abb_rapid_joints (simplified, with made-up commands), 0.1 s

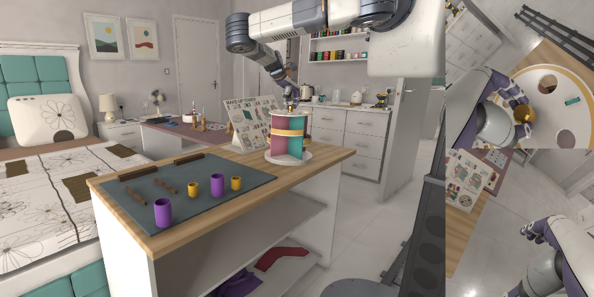R joints 107 96 -66 129 -86 92 -146, 370 -389 542, 0 0 -100, 100 0 0, 96, tips 15 -12 123, 21 106 124, 4 106 125, -13 107 122, -28 104 102. L joints 82 34 -99 96 104 -45 -36, 506 21 250, 0 0 -100, -2 100 0, 22, tips 15 -29 124, 24 -65 125, 6 -66 125, -10 -41 57, -21 -41 51. Torso joints 858. Base. Camera -324 876 403, 82 -49 -29, -51 -86 -3
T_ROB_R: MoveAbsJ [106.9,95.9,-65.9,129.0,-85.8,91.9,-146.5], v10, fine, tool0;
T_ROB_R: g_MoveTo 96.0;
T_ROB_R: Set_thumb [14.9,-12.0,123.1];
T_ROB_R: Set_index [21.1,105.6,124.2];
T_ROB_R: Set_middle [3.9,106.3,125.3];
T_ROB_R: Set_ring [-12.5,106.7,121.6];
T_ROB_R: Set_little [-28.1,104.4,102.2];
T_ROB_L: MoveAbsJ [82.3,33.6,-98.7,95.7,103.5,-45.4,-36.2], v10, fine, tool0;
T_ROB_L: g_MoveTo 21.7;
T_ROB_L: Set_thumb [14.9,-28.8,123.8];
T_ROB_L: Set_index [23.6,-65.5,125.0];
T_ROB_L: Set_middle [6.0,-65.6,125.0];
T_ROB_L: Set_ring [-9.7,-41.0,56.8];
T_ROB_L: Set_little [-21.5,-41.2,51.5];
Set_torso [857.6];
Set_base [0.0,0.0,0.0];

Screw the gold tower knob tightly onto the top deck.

T_ROB_R: MoveAbsJ [106.9,96.1,-65.9,129.0,-85.8,91.9,-146.6], v10, fine, tool0;
T_ROB_L: MoveAbsJ [82.5,33.2,-98.7,95.5,103.7,-46.0,-37.0], v20, fine, tool0;
T_ROB_L: g_MoveTo 6.9;
T_ROB_L: Set_thumb [17.4,-47.8,118.0];
T_ROB_L: Set_index [22.7,-56.3,122.0];
T_ROB_L: Set_middle [5.9,-56.5,121.0];
T_ROB_L: Set_ring [-10.5,-41.7,56.3];
T_ROB_L: Set_little [-21.3,-41.8,50.9];
